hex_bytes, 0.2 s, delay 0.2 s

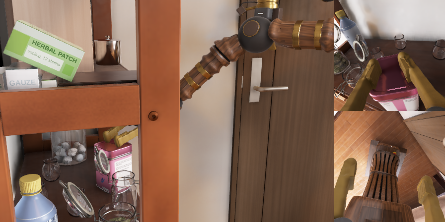R 311 95 1137, 0 100 0, 62 0 78, 100. L -133 297 843, -68 28 -68, -70 -1 71, 30. Camera 429, 0 26 97, 100 0 0

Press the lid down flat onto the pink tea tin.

8008008008008008000008BF7F77C97F7872809B2E
